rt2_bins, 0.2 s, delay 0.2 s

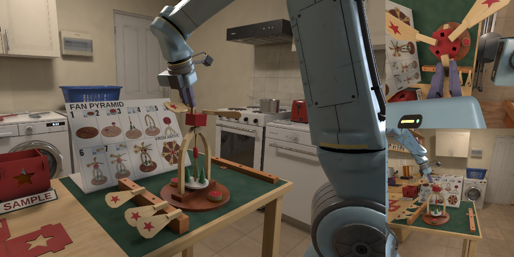R 485 -44 1145, 8 -39 -92, -98 -21 0, 11. Camera -37 407 1208, 74 -65 -19, -66 -75 1

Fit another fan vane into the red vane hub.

0 128 128 128 128 128 128 231
